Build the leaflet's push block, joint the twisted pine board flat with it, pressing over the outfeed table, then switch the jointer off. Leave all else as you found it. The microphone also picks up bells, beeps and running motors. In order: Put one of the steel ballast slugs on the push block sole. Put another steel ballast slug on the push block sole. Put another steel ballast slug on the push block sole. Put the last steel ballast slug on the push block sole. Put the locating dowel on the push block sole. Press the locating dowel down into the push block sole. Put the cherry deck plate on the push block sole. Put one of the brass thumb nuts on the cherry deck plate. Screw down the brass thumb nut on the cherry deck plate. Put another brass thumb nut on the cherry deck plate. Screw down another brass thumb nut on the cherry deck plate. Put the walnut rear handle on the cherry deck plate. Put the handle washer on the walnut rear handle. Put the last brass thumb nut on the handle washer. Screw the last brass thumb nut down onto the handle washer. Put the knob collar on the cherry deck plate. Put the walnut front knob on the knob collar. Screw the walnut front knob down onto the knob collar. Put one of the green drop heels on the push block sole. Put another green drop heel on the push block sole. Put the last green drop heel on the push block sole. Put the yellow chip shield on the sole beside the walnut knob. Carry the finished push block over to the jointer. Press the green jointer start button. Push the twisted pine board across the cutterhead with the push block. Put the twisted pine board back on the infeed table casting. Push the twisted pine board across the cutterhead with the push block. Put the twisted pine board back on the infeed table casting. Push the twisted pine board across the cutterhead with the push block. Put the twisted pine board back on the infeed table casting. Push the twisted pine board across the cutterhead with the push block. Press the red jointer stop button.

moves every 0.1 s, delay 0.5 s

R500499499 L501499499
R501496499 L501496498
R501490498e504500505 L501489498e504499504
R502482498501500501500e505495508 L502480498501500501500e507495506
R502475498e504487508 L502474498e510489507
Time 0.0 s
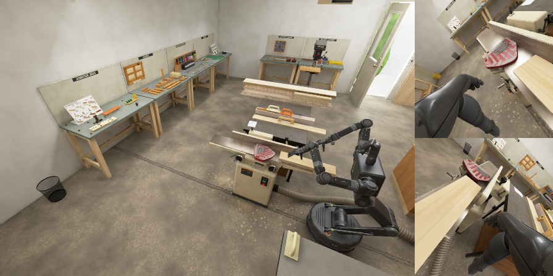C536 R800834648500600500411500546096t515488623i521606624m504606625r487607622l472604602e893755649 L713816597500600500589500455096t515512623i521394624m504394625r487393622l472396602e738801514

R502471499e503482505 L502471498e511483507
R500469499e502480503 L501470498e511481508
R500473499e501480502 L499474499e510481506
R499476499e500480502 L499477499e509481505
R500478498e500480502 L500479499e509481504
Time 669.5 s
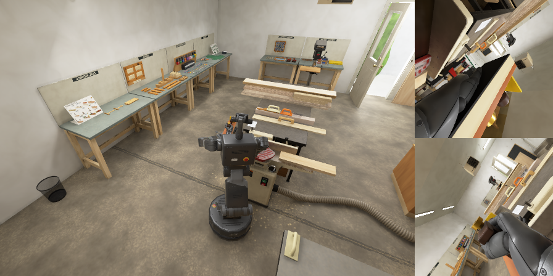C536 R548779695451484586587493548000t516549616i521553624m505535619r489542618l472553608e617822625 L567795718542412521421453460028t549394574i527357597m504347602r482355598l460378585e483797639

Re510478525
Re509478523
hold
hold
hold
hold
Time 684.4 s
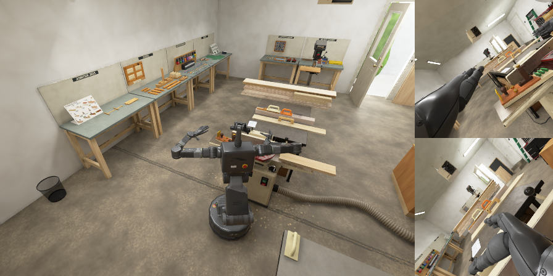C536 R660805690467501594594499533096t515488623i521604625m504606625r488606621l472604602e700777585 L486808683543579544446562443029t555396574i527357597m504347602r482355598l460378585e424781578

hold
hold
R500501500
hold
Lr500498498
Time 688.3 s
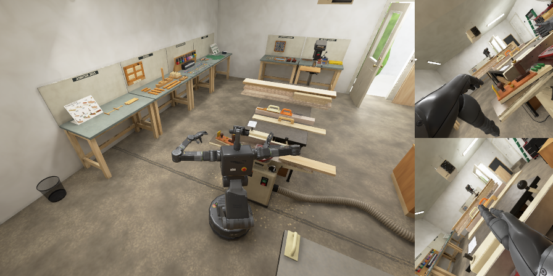C536 R660814689467500594594499533031t562599577i526640601m505651605r483643600l462617592e699784586 L486817683543578545446562444096t515512623i521394624m504394625r488393622l472398603e424790577

Rt489493502i501497501l508481460
Rt496497500i500498500l503500482
Rt499497501i500501499m500501494r500501494l501501494
R501501497l500501496
R504503491499499499500t500499500i501503498
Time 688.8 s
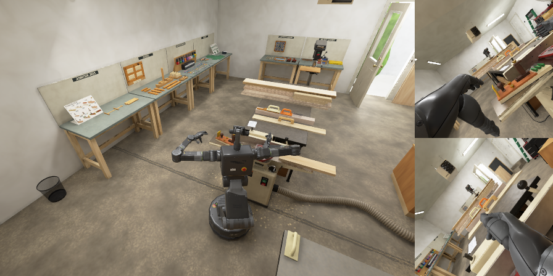C536 R660814689467500594594499533000t544586593i528614620m505545595r489548601l471555598e699784586 L486817683543578545446562444096t515512623i521394624m504394625r488393622l472398603e424790577

R509507480497499498500i501504498
R514512468495498497500
R517516458493497497500
R519518452492497496500
R520519451491497496500
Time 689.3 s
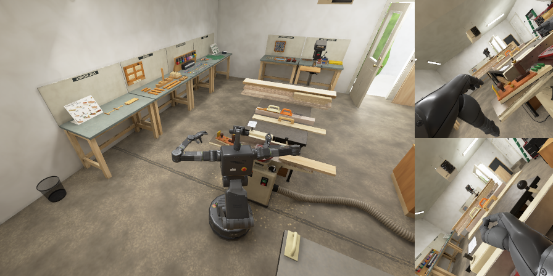C536 R660814689467500594594499533000t533579595i528606624m505540566r490537561l478537556e699783586 L486817683543578545446562444096t515512623i521394624m504394625r488393622l472398603e424790577

R520519452491497496500
R520519453492497496500
R520519453492497496500
R520519453492497496500
R520519453492497496500
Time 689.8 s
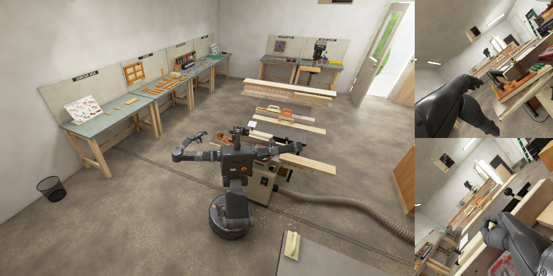C536 R667821672464511593593498537000t533578595i528606624m505540564r490538559l478537554e694765577 L486817682543578545446562444096t515512623i521394624m504394625r488393622l472398603e424790577

R519519453492496496500
R519519453491496496500
R520519454491497496500
R520519454492497496500
R519520453492497496500
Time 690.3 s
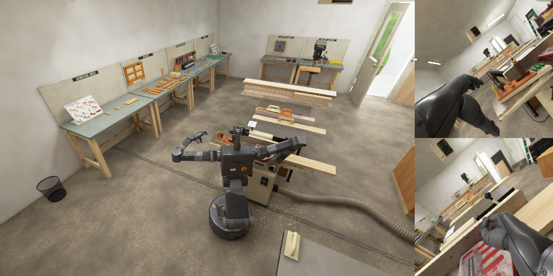C536 R675830650461525589591498541000t533578595i528606624m505540564r490538559l478537554e687751573 L486817682543578545446562444096t515512623i521394624m504394625r488393622l472398603e424790577

R520520452492497496500
R520519453492497496500
R520519453492497496500
R519519454492497496500
R519519454491497496500
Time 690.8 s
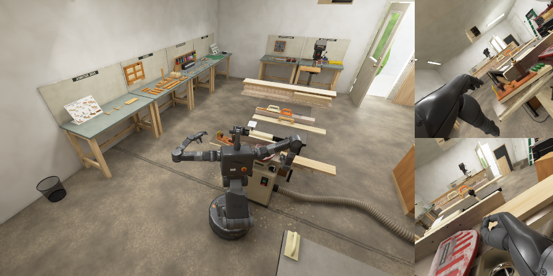C536 R685840625458540582589498546000t533578595i528606624m505540564r490538559l478537554e687749575 L486817682543578545446562444096t515512623i521394624m504394625r488393622l472398603e424790577

R516520457492498496500
R511521463494499498500e513536507
R499525476496503501500e514545515
R484530493499508504500e512548518
R472535507502512507500e509549516
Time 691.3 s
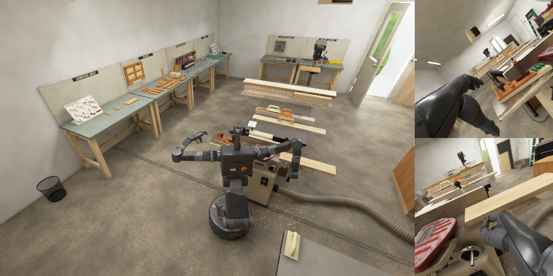C536 R696852597457555572586499552000t533578595i528606624m505540564r490538559l478537554e692759576 L486817682543578545446562444096t515512623i521394624m504394625r488393622l472398603e424790577

R465537514504514509500e506551513
R461538517504515510500e502551508
R459539518505516511500e499553502 L499500501
R459539520505516511500
R460538518504516511500
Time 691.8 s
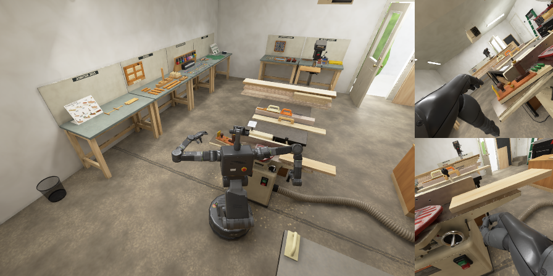C536 R698864581459561568587503550000t533578595i528606624m505540564r490538559l478537554e698777581 L486817682543578545446562444096t515512623i521394624m504394625r488393622l472398603e424790577

R460538520505516511500
R461537519505516510500
R461537518504515510500
R460537519504515510500e479548492
R460537519505515510500e476545483
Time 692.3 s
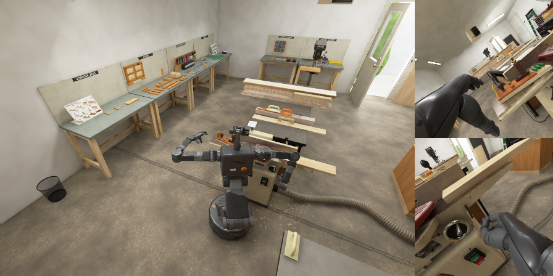C536 R679883590470548582595516526000t533578595i528606624m505540564r490538559l478537554e699803584 L486817682543578545446562444096t515512623i521394624m504394625r488393622l472398603e424790577

R460537518505515511500e473543477
R464537519504514510500e471539477
R470537520503512509500e471535484
R480536521502509506500e474529495
R491536522501505504500e479523504
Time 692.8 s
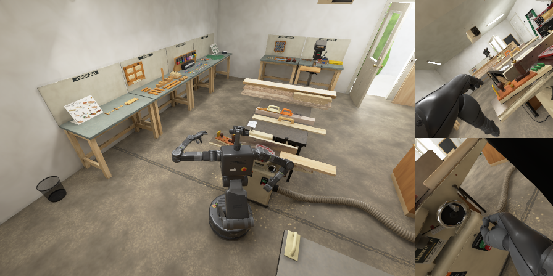C536 R660902600486536592595532502000t533578595i528606624m505540564r490538559l478537554e691830583 L486817682543578545446562444096t515512623i521394624m504394625r488393622l472398603e424790577

R500535523e484517508
R504533522e486513508
R504527518499500500500e489510507
R503519513
R502511507
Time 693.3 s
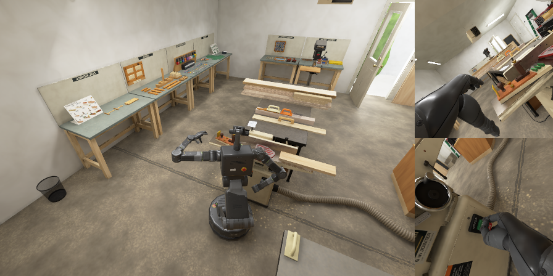C536 R644921610502528596587547484000t533578595i528606624m505540564r490538559l478537554e676849575 L486817682543578545446562444096t515512623i521394624m504394625r488393622l472398603e424790577

hold
R501501501
hold
hold
hold
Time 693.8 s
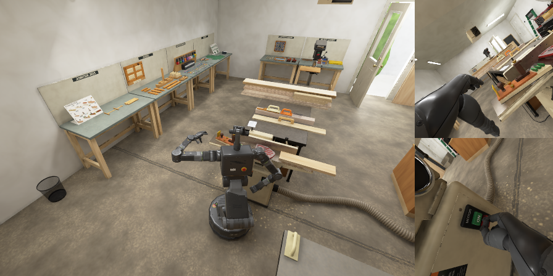C536 R645935619504527596586548483000t533578595i528606624m505540564r490538559l478537554e669856578 L486817682543578545446562444096t515512623i521394624m504394625r488393622l472398603e424790577

R501499501
R502499503
R502500505
R503500506
R503500506
R503500506
R503500506
